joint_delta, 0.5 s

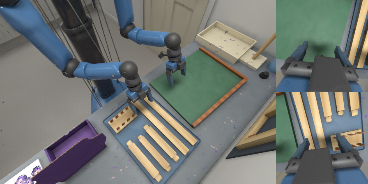R joints -34 5 105 -12 -92 32, 478 0 112, 38 0 -93, 0 -100 0, 94. L joints 8 -4 116 3 -90 -8, 477 260 111, 37 0 -93, 0 -100 0, 94. Torso joints 734. Base. Camera 718 -193 776, -41 29 -86, 64 77 -4

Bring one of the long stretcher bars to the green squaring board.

R578726156605462422456 L500498504500500500500 B500500500
